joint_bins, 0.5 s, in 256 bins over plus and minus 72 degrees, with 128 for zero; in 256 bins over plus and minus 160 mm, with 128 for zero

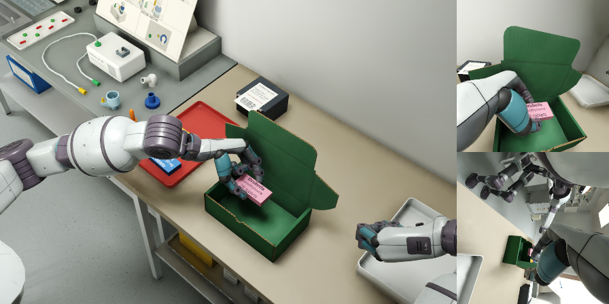R joints 103 46 -33 69 121 -107 -130, 820 -331 213, 43 64 -64, -83 56 0, 15, tips 22 33 153, 23 83 154, 9 54 93. L joints 93 37 -50 112 53 -65 76, 789 -24 119, 1 -67 -74, -100 -1 -1, 24, tips 22 -27 153, 22 -87 155, 9 -55 83. Torso joints 279. Base. Camera 223 -467 1083, 48 44 -76, 67 -74 0

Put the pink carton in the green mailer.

128 128 128 128 128 128 128 33 128 128 128 128 128 128 128 128 128 122 122 124 126 118 131 130 19 129 125 128 128 130 127 128 128 126 128 128 128 128
